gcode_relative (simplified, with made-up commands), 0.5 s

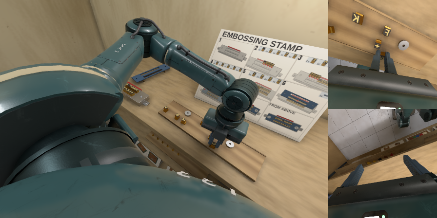R 260 -404 257, 0 0 -100, 0 100 0, 110. L 362 124 32, 0 0 -100, 28 -96 0, 13. Base. Head 49 47. Camera 81 61 443, 45 52 -73, 76 -65 0

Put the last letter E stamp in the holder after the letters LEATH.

T2 G91 G1 X0.0 Y0.7 Z26.4 A0.0 B0.0 C0.0 S0.0
